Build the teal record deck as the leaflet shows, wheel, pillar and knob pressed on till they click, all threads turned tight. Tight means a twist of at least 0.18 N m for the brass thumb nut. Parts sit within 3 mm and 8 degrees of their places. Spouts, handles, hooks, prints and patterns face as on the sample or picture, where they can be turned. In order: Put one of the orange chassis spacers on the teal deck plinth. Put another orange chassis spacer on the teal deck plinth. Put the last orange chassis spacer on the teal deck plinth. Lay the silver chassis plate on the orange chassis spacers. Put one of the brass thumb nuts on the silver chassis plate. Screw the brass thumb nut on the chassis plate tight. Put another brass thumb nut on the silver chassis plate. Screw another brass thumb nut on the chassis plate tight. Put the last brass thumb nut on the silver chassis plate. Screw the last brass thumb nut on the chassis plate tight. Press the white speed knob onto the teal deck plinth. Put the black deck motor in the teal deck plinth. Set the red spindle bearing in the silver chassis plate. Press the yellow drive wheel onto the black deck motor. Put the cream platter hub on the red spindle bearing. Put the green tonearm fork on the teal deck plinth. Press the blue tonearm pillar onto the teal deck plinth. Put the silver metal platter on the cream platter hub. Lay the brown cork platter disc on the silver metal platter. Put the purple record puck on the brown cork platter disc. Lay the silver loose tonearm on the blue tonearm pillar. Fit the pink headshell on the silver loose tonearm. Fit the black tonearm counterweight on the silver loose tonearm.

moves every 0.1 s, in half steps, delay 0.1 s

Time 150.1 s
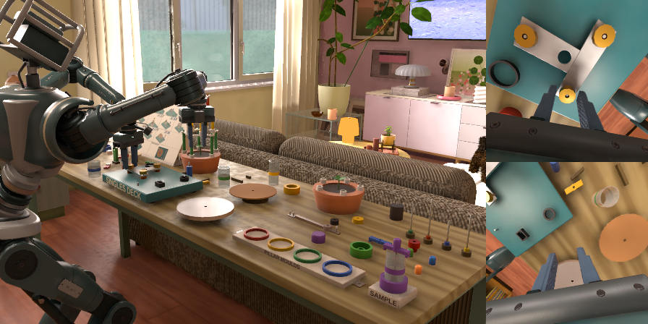C515 R462595654500600500595500532033e462537579 L395624691500600501464501407035e337537725

L500502500500394500500e507478488
L500500500500392500500
L500500500500392500500
L500500500500392500500
L500500500500392500500e507474481
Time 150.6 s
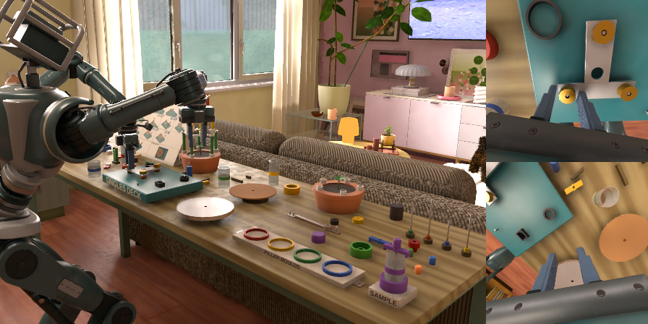C515 R462595654500600500595500532033e462537579 L395624691500600500562500421035e339532722

L500500500500392500500
L500498500500392500500e501494496
L500500500500394500500
L500502500500394500500
L500500500500392500500
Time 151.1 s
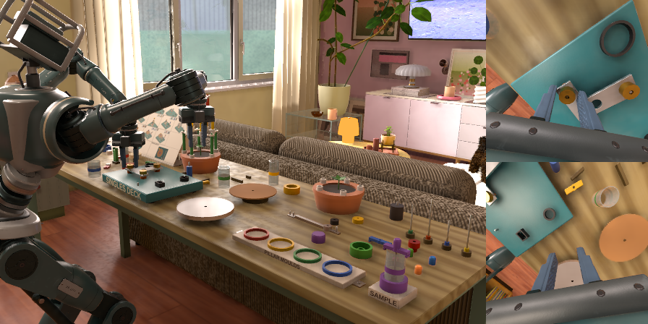C515 R462595654500600500595500532033e462537579 L395624691500600501599500512035e340527719

L500498500500392500500
L500500500500400500500
L500500500500438500500
hold
L500500500500498500500
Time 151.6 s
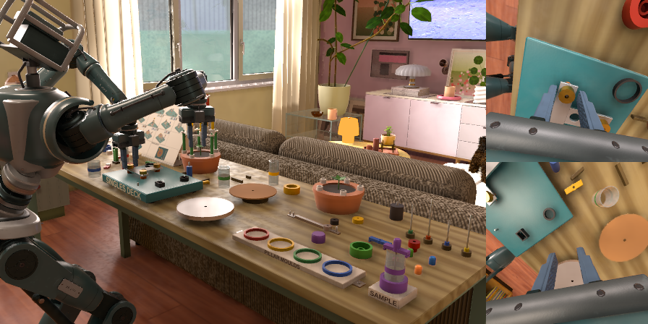C515 R462595654500600500595500532033e462537579 L395624691500600500569500572035e341523715

L500500500500500500500
hold
L500500500500502500488
L500500500500514500500
L499500498500532500500
L498500499500562500500
L499500498500592500500
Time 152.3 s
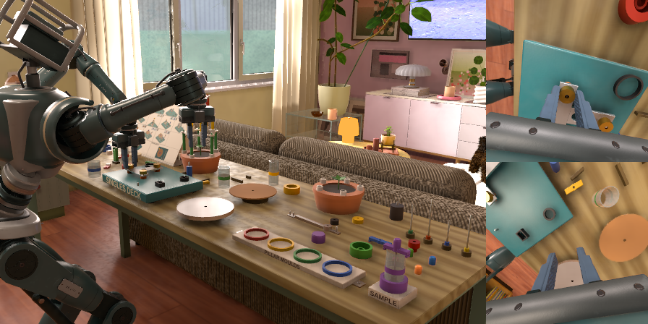C515 R462595654500600500595500532033e462537579 L395624691500600501581500559025e341525717

L499500498500606500497
L500500500500608500500
L499500498500608500500
L498500499500608500500e493520514
L498500499500608500500
